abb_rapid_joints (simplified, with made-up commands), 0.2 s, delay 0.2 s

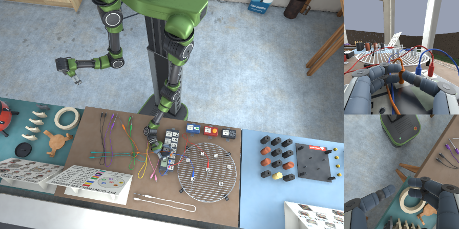R joints 36 3 110 -30 -112 -112, 363 -454 1016, 1 25 -97, 46 86 23, 23, tips 0 -20 130, 12 20 131, -12 19 130. L joints -7 5 45 -113 -66 -139, 450 405 910, -1 100 6, 100 1 -5, 2, tips 0 9 126, 12 -9 130, -12 -10 130. Torso joints 778. Base. Camera 748 604 2389, -35 -22 -91, -53 85 0
T_ROB_R: MoveAbsJ [35.6,3.2,110.2,-29.8,-111.9,-111.9], v10, fine, tool0;
T_ROB_R: g_MoveTo 22.8;
T_ROB_R: Set_thumb [0.0,-20.4,129.6];
T_ROB_R: Set_index [11.5,19.5,130.7];
T_ROB_R: Set_middle [-11.5,19.5,130.4];
T_ROB_L: MoveAbsJ [-7.1,4.9,44.6,-113.0,-66.3,-138.5], v10, fine, tool0;
T_ROB_L: g_MoveTo 1.6;
T_ROB_L: Set_thumb [0.0,9.1,125.7];
T_ROB_L: Set_index [11.5,-8.8,130.2];
T_ROB_L: Set_middle [-11.5,-10.3,130.3];
Set_torso [777.5];
Set_base [0.0,0.0,0.0];

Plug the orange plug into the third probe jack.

T_ROB_R: MoveAbsJ [35.6,3.4,110.2,-29.8,-112.0,-112.0], v10, fine, tool0;
T_ROB_R: g_MoveTo 22.9;
T_ROB_R: Set_thumb [0.0,-20.3,129.7];
T_ROB_R: Set_index [11.5,19.9,130.5];
T_ROB_R: Set_middle [-11.5,19.3,130.3];
T_ROB_L: MoveAbsJ [-7.0,5.3,43.9,-113.1,-66.4,-138.1], v20, fine, tool0;
T_ROB_L: g_MoveTo 0.0;
T_ROB_L: Set_thumb [0.0,0.8,120.5];
T_ROB_L: Set_index [11.5,-0.2,124.6];
T_ROB_L: Set_middle [-11.5,0.0,124.0];
Set_base [0.2,0.1,0.0];
